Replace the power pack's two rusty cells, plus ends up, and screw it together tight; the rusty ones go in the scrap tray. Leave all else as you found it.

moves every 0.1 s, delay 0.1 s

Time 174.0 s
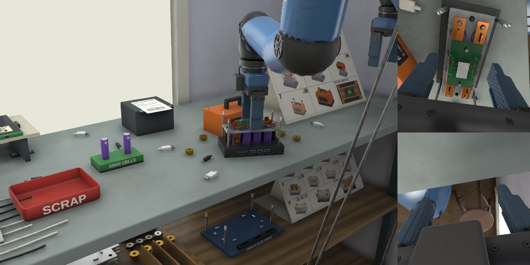C521 R635561546500600500579500561094e631527470 L533589489500600500515500401072e543526410

L500505500
hold
hold
L500499500500500500474
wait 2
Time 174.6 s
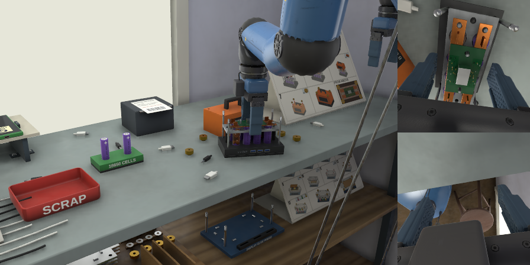C521 R635561546500600500579500561094e631527470 L533591490500600500515500401072e543526411

hold
hold
hold
hold
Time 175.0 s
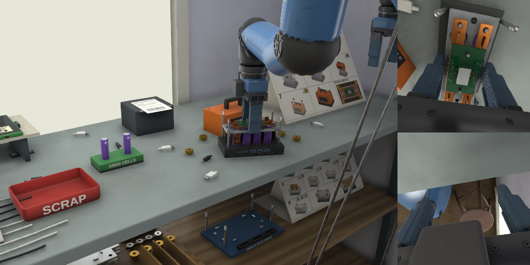C521 R635561546500600500579500561094e631527470 L533591490500600500515500401054e543526411

L501496499500500500492
L500491500
L500486500
L500482499
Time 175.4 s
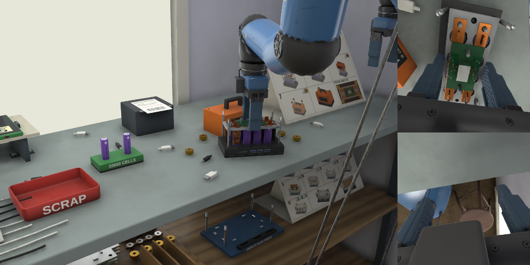C521 R635561546500600500579500561094e631527470 L533587490500600500515500401053e543526410

L501479499
L501478497
L503485488
L505494477
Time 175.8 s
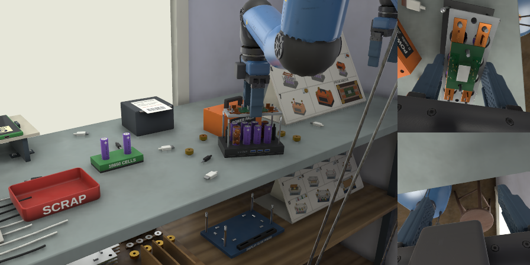C521 R635561547500600500579500561094e631527470 L534579487500600500515500401053e543527408

L508499468
L509500464
L507500469
L505500478
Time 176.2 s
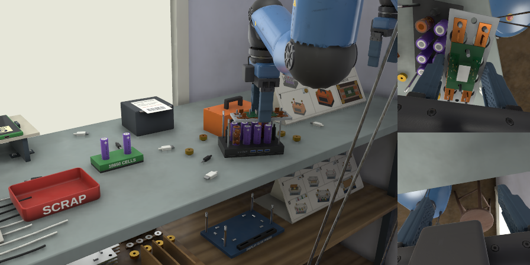C521 R635561546500600500579500561094e631527470 L537579473500600500515500401053e545528394

L503500489
hold
hold
hold
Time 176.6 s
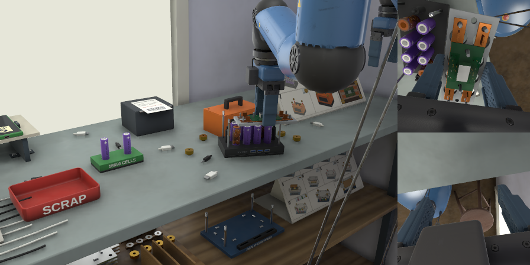C521 R635561547500600500579500561094e631527470 L538579470500600500515500401053e545528391

hold
hold
L496497498500499500500
L490495497500497500500
